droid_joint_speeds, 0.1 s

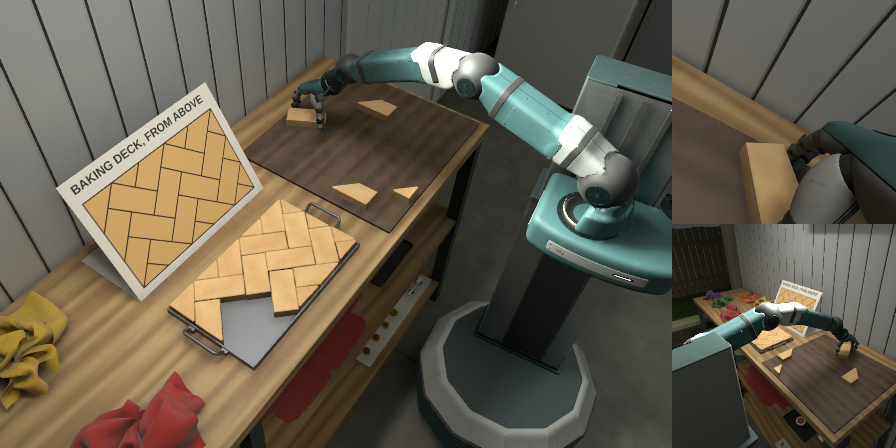R joints 99 67 51 24 12, -47 -775 28, 12 -6 -99, -33 -94 2, 90, tips 14 -5 124, 21 100 125, 4 99 125. Torso joints 639. Base. Camera 1092 -78 1114, -58 -30 -76, -49 87 3

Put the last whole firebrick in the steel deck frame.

[-0.05, 0.10, -0.24, 0.21, -0.98, 0.07, 0.009, 0.001, 0.000, 0.000, 0.000, 0.000, 0.000, 0.000, 0.000, 0.000, 0.000, 0.000, 0.00]
